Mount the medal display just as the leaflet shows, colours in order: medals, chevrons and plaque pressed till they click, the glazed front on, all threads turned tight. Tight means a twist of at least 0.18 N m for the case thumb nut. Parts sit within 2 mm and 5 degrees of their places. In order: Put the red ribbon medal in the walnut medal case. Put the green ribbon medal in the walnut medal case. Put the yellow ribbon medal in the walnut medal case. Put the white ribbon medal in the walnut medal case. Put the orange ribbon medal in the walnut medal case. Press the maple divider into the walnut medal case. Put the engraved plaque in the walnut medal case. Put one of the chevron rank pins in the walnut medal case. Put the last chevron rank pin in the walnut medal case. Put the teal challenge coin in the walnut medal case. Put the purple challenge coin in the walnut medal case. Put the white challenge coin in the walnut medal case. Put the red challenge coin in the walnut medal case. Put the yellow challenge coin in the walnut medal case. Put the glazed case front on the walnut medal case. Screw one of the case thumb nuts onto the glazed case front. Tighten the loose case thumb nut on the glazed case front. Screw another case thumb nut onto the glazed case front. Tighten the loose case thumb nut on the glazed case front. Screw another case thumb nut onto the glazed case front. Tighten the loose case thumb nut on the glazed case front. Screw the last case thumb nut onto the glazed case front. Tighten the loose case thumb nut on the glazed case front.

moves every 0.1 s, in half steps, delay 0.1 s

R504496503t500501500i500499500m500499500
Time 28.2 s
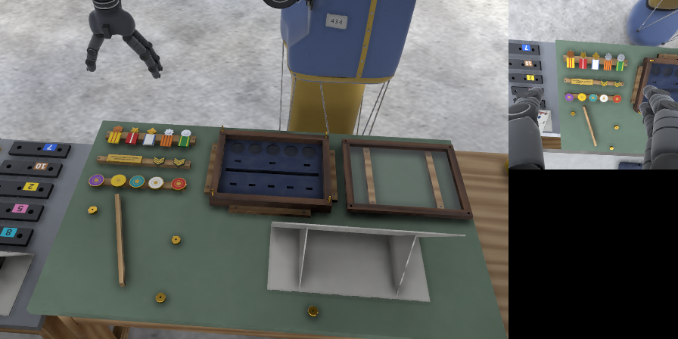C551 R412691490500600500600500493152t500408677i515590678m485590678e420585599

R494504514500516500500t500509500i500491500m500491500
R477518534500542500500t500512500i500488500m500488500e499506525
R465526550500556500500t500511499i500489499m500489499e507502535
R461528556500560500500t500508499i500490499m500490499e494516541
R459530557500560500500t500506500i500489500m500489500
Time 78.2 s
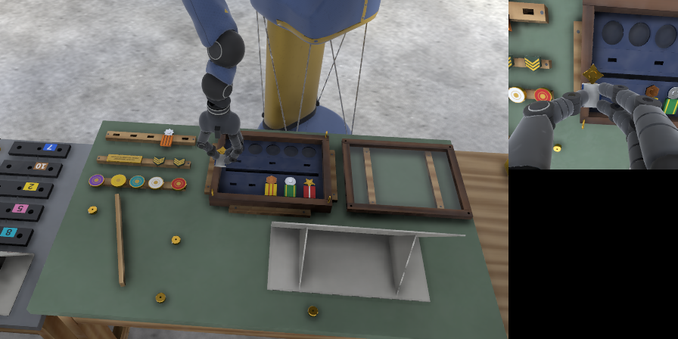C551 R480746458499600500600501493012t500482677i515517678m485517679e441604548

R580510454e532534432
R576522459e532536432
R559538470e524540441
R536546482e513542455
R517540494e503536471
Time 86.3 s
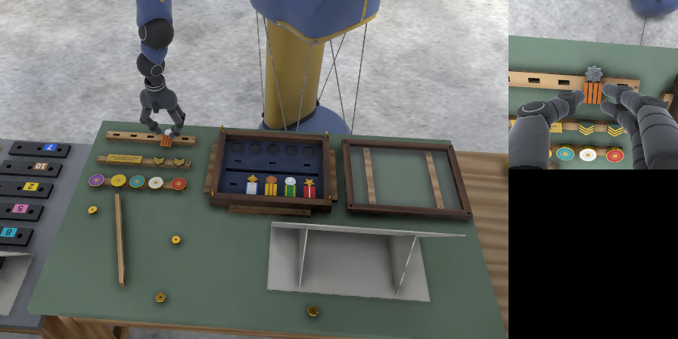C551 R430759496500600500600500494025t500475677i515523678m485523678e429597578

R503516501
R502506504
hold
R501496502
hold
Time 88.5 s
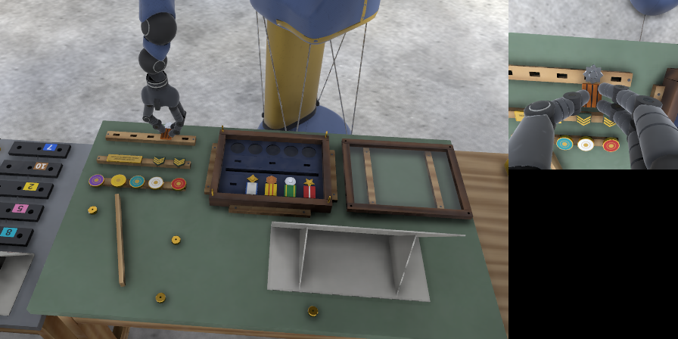C551 R433752493500600499600500493012t500483677i515517678m485517678e431594580

R580480432
R582496429
R583498430e514530423
R584498432e516530422
R584496432e516534422
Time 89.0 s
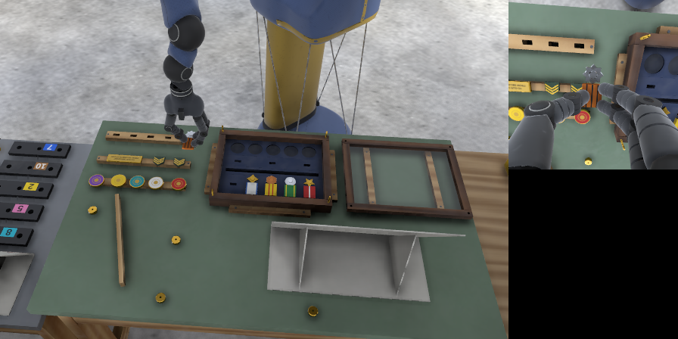C551 R454746475500600500600500493012t500483677i515517678m485517678e435597565

R583496433e519538423
R583500433e522540424
R581512434e524546420
R575524439499500498500e526550419
R556538456
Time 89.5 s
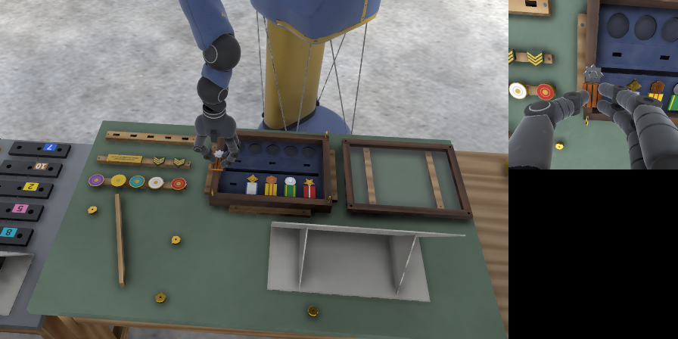C551 R477747455499600500600501493012t500483677i515517678m485517678e442605544

R534546474
R515538490
R504526500
R501510502
hold
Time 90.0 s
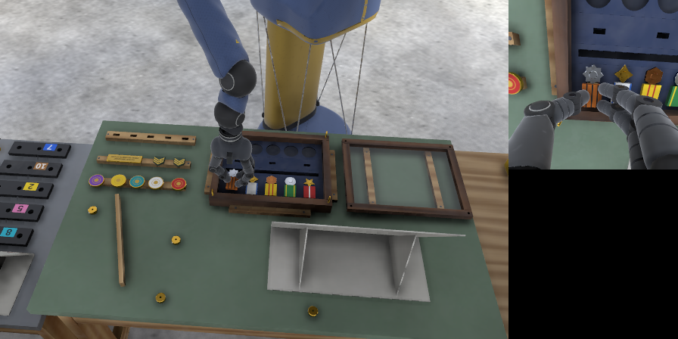C551 R486758447500600500600500493012t500483677i515517678m485517678e445615533

hold
hold
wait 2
R500496504
hold
R500494504
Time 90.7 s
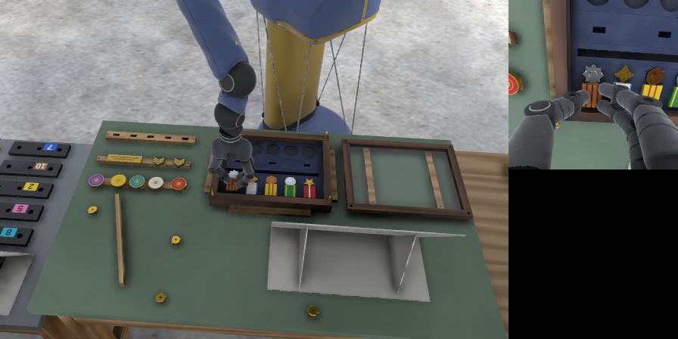C551 R486759447500600500600500493012t500483677i515517678m485517678e444615533

hold
hold
hold
R501504502
R501512502
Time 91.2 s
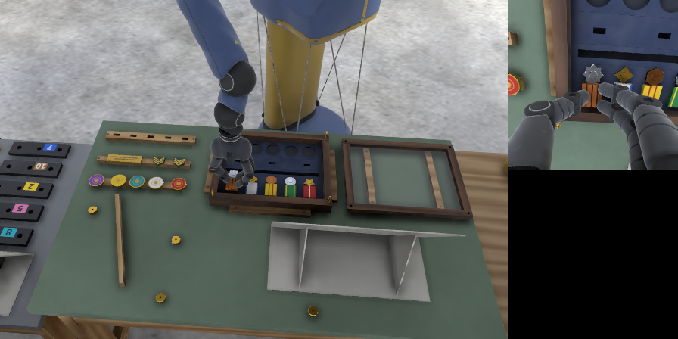C551 R486758447500600500600500493012t500483677i515517678m485517678e444615534

R501512502
R501506502
R499506503
R499508503
R500506504
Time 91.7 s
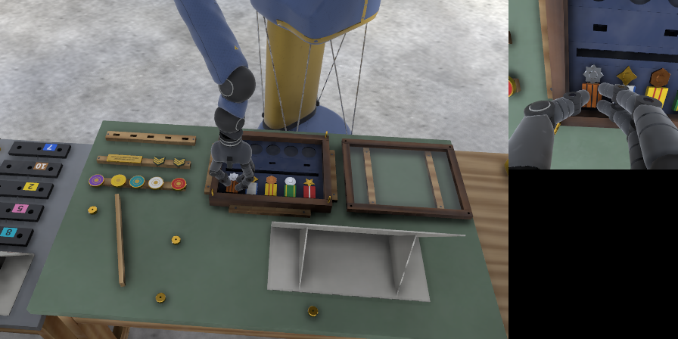C551 R486762447500600500600500493012t500483677i515517678m485517678e444618532

R502500504
hold
hold
R499506503
R499514503
R499518503
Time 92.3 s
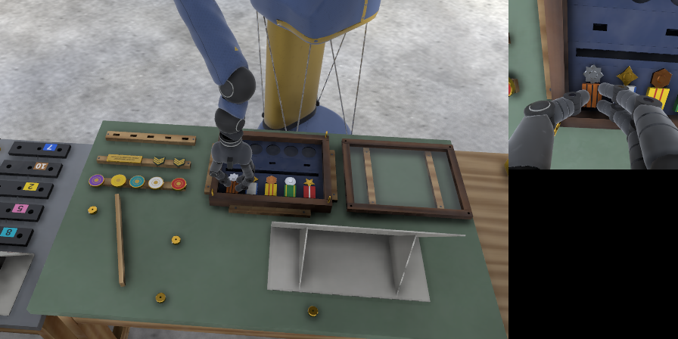C551 R486763447500600500600500493012t500483677i515517678m485517678e444618532

R500522504
hold
hold
R500508504
R500496504e504498498
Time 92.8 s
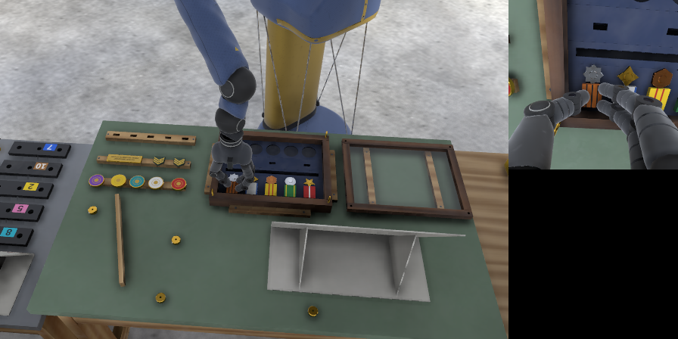C551 R486763447500600500600500493012t500483677i515517678m485517678e444619531

R500494504
hold
hold
R502498504t500522489i500483493m500483493
R502502504t500511494i500491496m500491496
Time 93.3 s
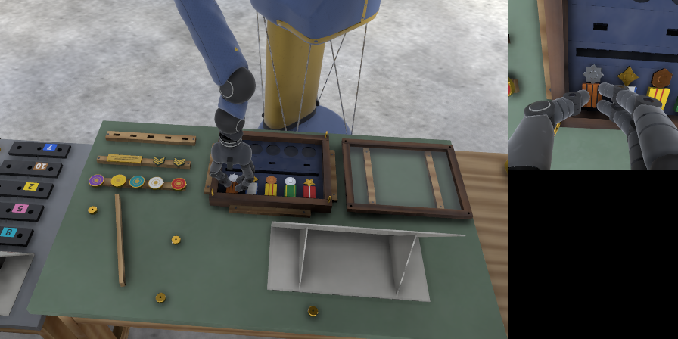C551 R486763447500600500600500493012t500483677i515517679m485517678e444617532

R500500504t500499499i500501499m500501499
R499498503t500494500i500504500m500504500
R499492503t500494500i500505500m500505500
R500486504t500493500
R500476504t500497500i500502500m500502500
R498466501t500500501
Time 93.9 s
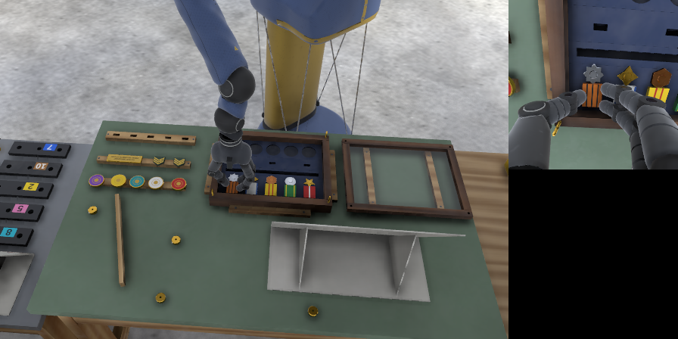C551 R486762447500600500600500493022t500477676i515521678m485521678e444617532

R489450497t500501500
R476440492
R453442483500496500500t500501500
R432452477501492497500
R417470470501490497500e504494500
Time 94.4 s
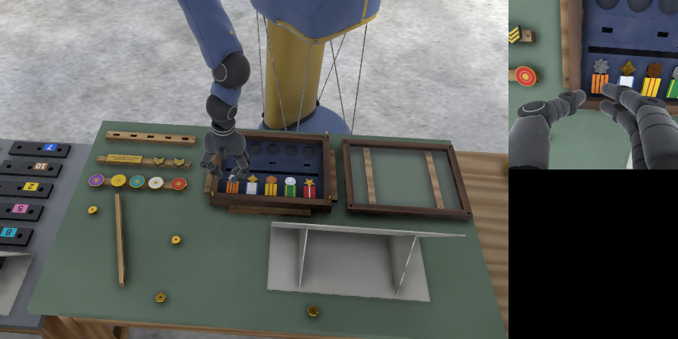C551 R480749445500600500600500495023t500477676i515522678m485522678e445610537

R412486469499490498500e507502492
R412496469499490498500
R410498470499490498500
R409496468499490498500
R410496470500490500500
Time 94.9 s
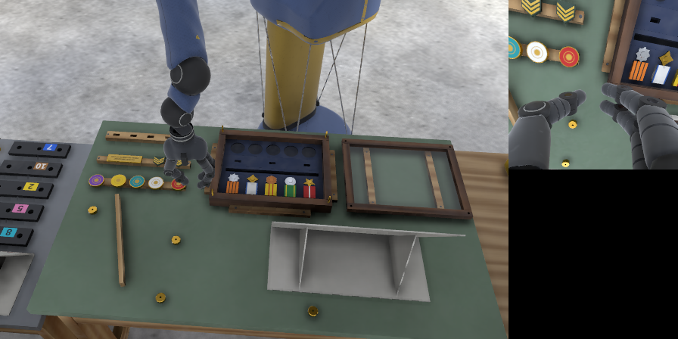C551 R456746436504600500600496504022t500477677i515522678m485522678e445610537

R410496470498490501500
R410498470497490499500
R410496470499490498500
R410498470500492500500
R412498469500492500500
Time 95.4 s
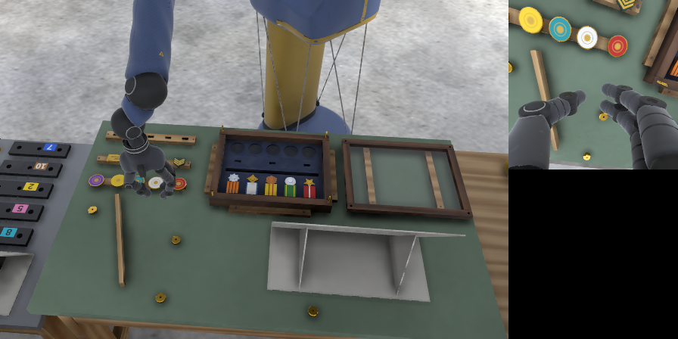C551 R430746426506600501599494514022t500477677i515522678m485522678e447616530

R412498469497490499500
R422502475497490499500
R436508481499492498500
R458512488498494501500
R478514496
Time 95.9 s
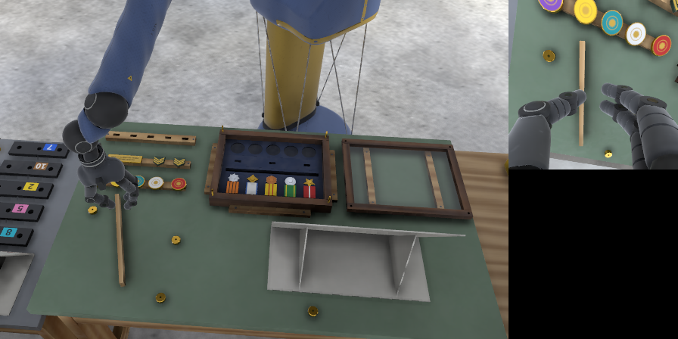C551 R408747417508600503597491523022t500477677i515522678m485522678e452627519

hold
R500498504
hold
hold
hold
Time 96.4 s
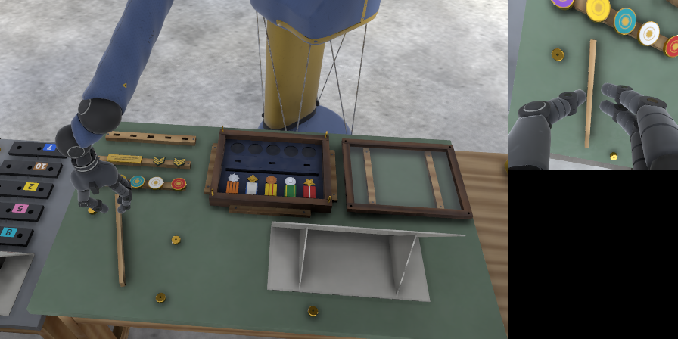C551 R405749416507600502597492524022t500477677i515522678m485522678e451630518

hold
R504496503
hold
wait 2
R504522491
R508548476
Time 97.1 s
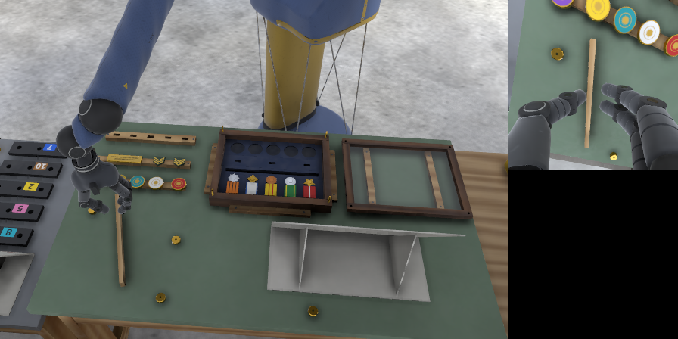C551 R405750416507600502597493524022t500477677i515522678m485522678e452630518

R507564474
R504560482500502500500
R504544494
R504524503
R503508505497500499500
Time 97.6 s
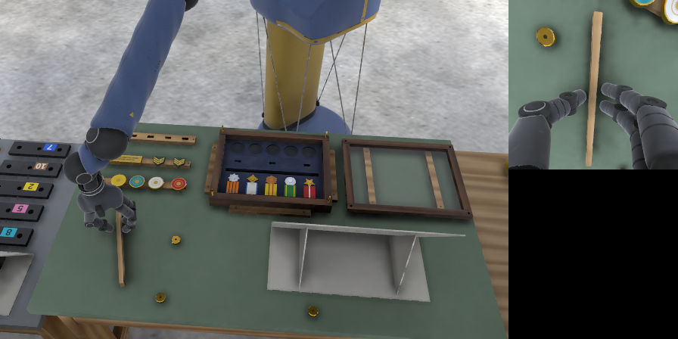C551 R406765410507600503597492523022t500477677i515522678m485522678e455643510

hold
hold
hold
R502498504t500504500i500496500m500496500
Rt500505500i500495500m500495500
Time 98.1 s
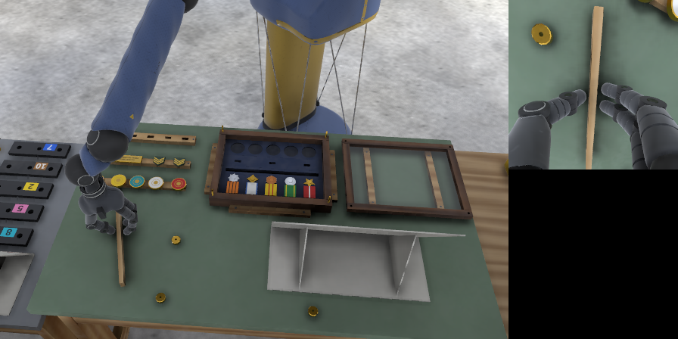C551 R407767410508600502597492523022t500477677i515522678m485522678e454644511

Rt500505500i500495500m500495500
Rt500505500i500495500m500495500
R503496505t500505500i500495500m500495500
Rt500502500i500495500m500495500
Rt500504498i500497499m500498499
Rt500512495i500493497m500493497
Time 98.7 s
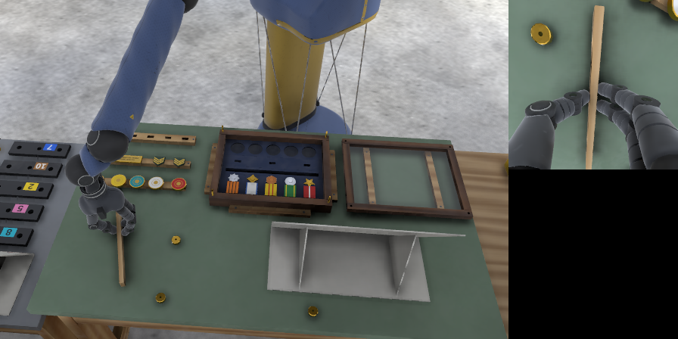C551 R407767410508600502597492523009t500484677i515515679m485515679e454644511

Rt500518491i500488494m500488494
Rt500519491i500486494m500486494
Rt500519491i500486494m500486494
hold
R503492505
hold
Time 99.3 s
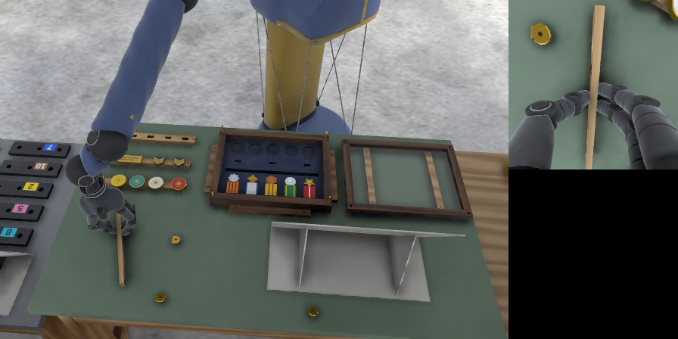C551 R407767410508600502597492523006t500485676i515514678m485514678e454644511

hold
hold
R503486505
R503474505
R503456505
R506438508
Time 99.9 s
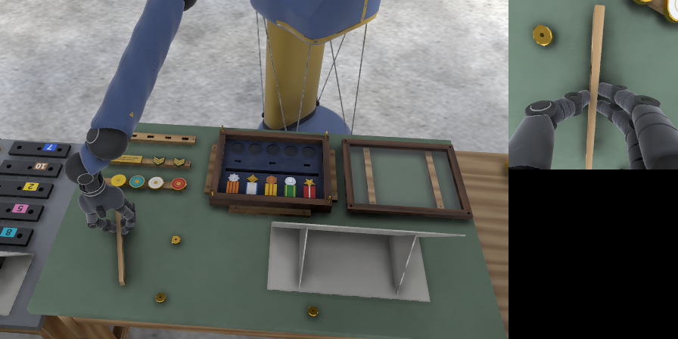C551 R407765410508600502597492523006t500485676i515514678m485514678e454642511

R522418511
R537410519
R554428531500490500500
R568454537502478499500e501460520
R579472540502472499500e502464517
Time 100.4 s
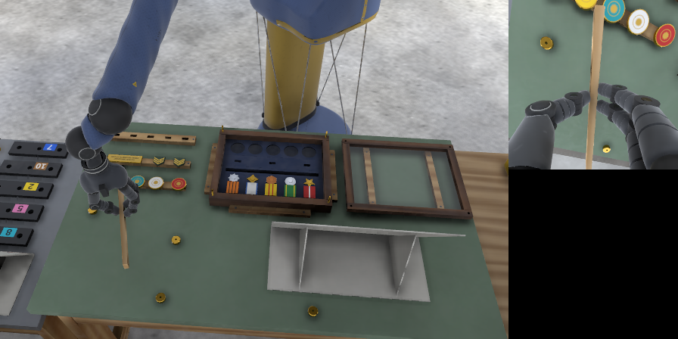C551 R414746414507600501596493526006t500485676i515514678m485514678e454625518

R588488545502470499500
R596494552502468499500
R600494554502466499500
R599494553502466499500
R599496553502468499500
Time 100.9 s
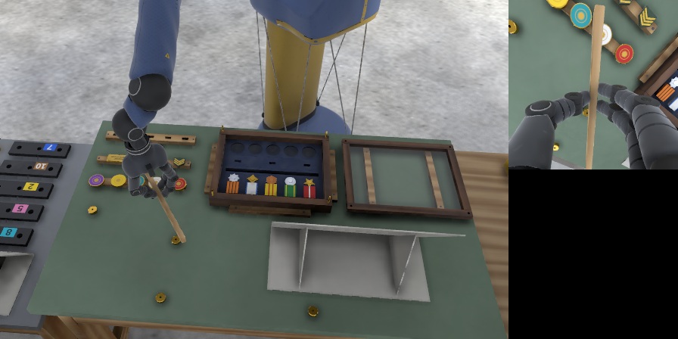C551 R438743426506600504585493553006t500485676i515514678m485514678e453610529

R596496552502468499500
R596496552501468497500
R599496553501466497500e521472505
R599494553501466497500e526472502
R599494553502468499500
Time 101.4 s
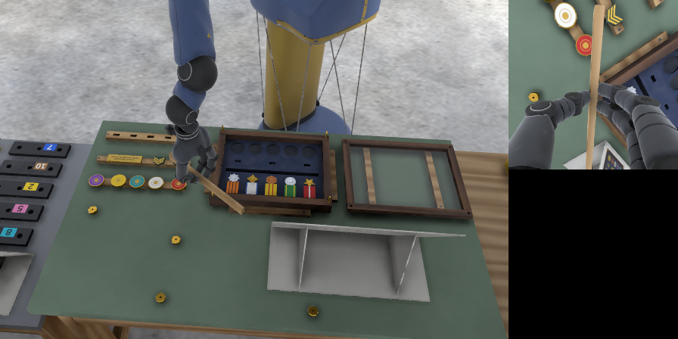C551 R465743440504600506564493577006t500485676i515514678m485514678e457598535

R596496552502468499500
R596496552501468497500
R596496552501468497500
R594506551501468497500e529488487
R590524548501468497500
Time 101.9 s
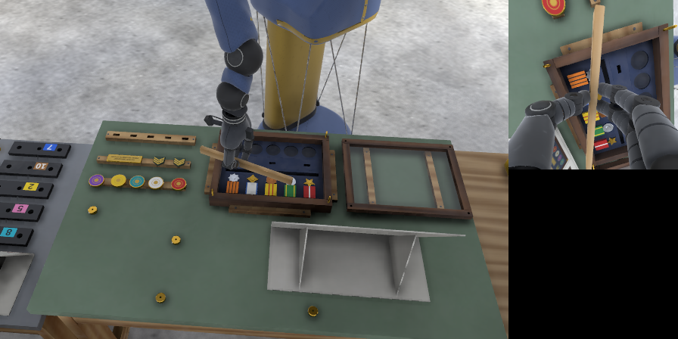C551 R492743454502600507537492593006t500485676i515514678m485514678e464590537

R575542540502468499500
R546554528502468499500
R523550515501474497500
R508536507499486498500
R503520505
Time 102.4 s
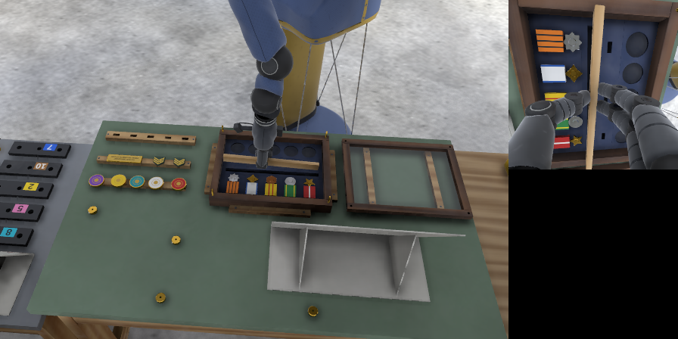C551 R508755463499600509509491599006t500485676i515514678m485514678e472592529

hold
hold
R499496503
hold
hold
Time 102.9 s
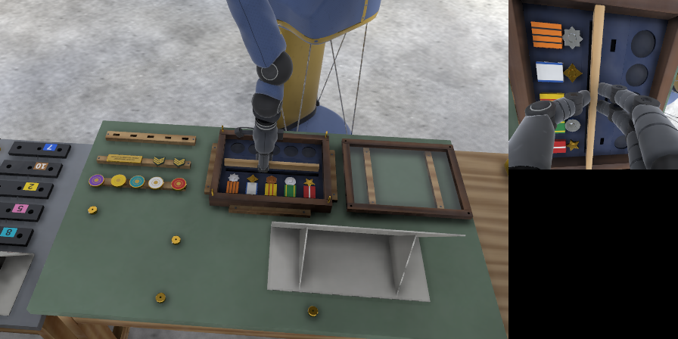C551 R509758463499600509507492599006t500485676i515514678m485514678e472594527

hold
R499498503
R498498501
hold
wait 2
R496500502502500504500
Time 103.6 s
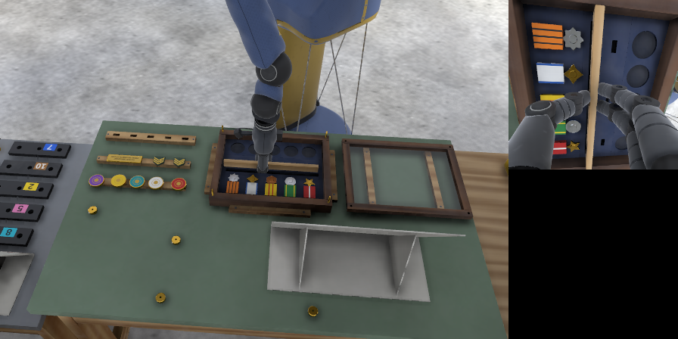C551 R508758463499600509507492599006t500485676i515514678m485514678e472594527

R492502502502500508500
R492506502502500508500
R496508502
R498506501
R500502500
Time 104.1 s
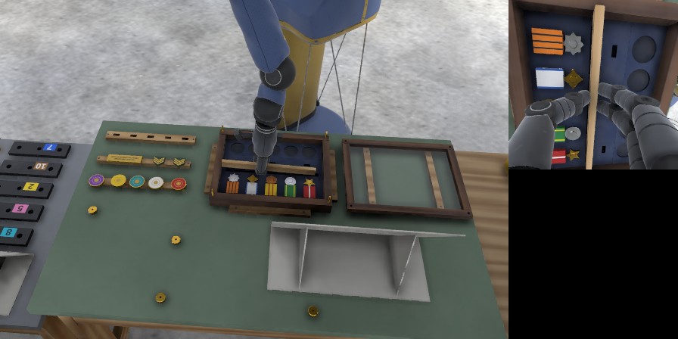C551 R507760462495599510507490599006t500485676i515514678m485514678e476594524

R503498496
R505496497
R513498503
R517500507
R510504506500502496500
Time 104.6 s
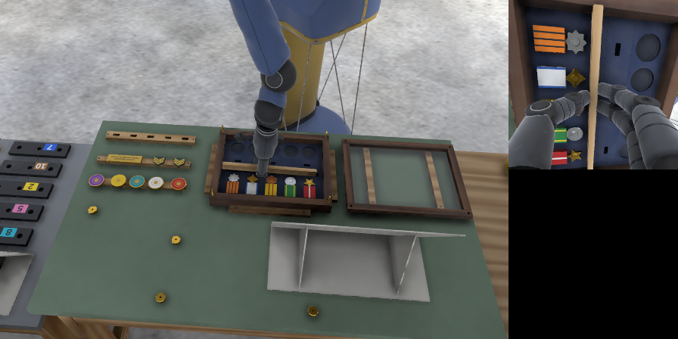C551 R508761462495599510507490599006t500485676i515514678m485514678e476595523

R502506504498502492500
R497508504498500492500e479518498
R499506503498498492500
hold
hold
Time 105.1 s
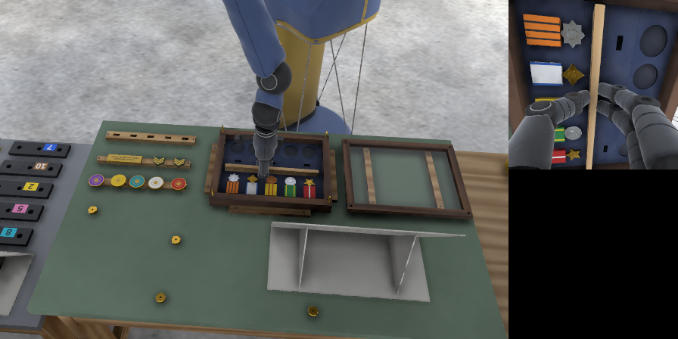C551 R509764462501600509507491599006t500485676i515514678m485514678e472597524

R504498503
R507498501
R508498503
R508500503t500517492i500485494m500485494
R505502502502500499500
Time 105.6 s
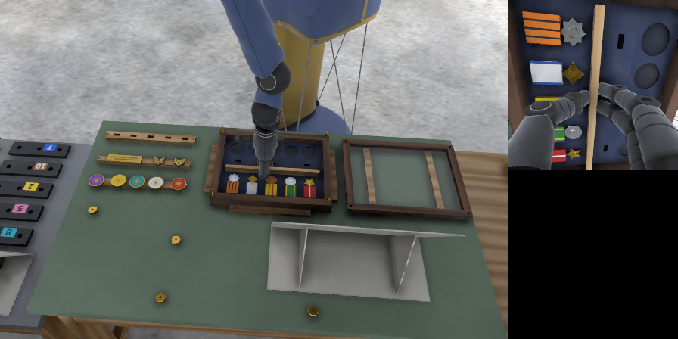C551 R510764462501600509507491599006t500486676i515514678m485514678e472598524

R504504503
hold
hold
R502502504t500509497i500492497m500492497
R500498504t500499500i500499500m500499500
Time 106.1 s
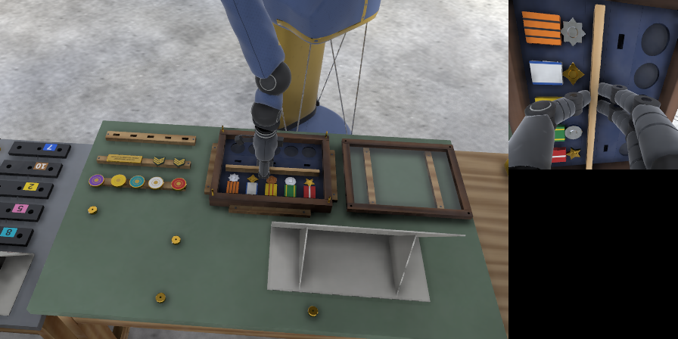C551 R509764462501600510507490599006t500486676i515514678m485514678e472598523

Rt500498500i500501500m500501500
R501496502t500497500i500502500m500502500
Rt500497500i500503500m500503500
hold
Rt500498500
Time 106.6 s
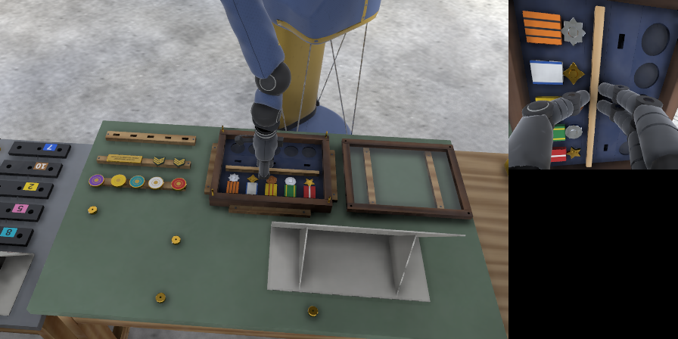C551 R510764462501599510506490599013t500483676i515518678m485518678e472598524

hold
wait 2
R500482504
R497466504
R491448505
R479436506t500499501
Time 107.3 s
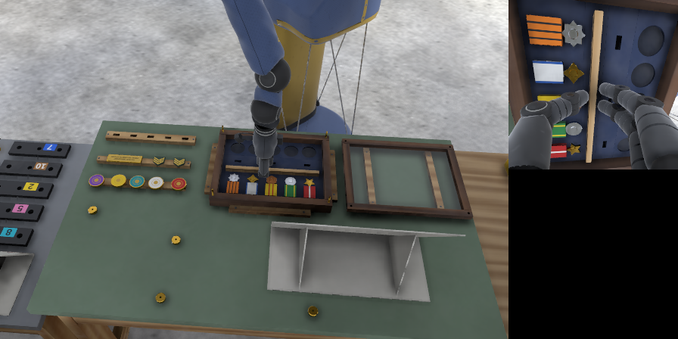C551 R509761462501599510507490599015t500481676i515519678m485519678e471596526

R453434509498500501500t500498501e489466544
R424442510i500501500m500501500e483468549
R405464513498500501500e473482543
R397484514498500501500e468494534
R395496515498500501500e469500527
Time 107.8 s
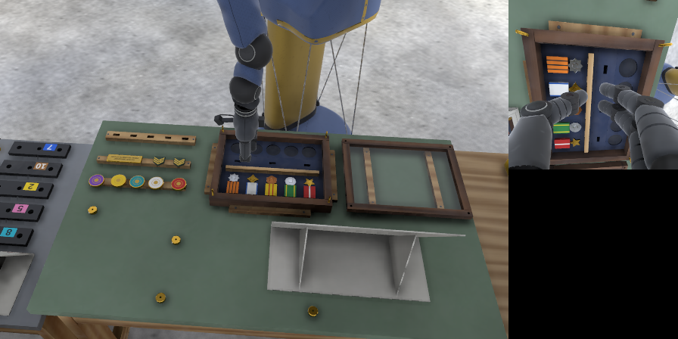C551 R493746464501600508507492599017t500479677i515519678m485519678e466586540

R394498516498500501500e473502525
R394496516496500502500
R394494516
R395496518496500502500
R395498515
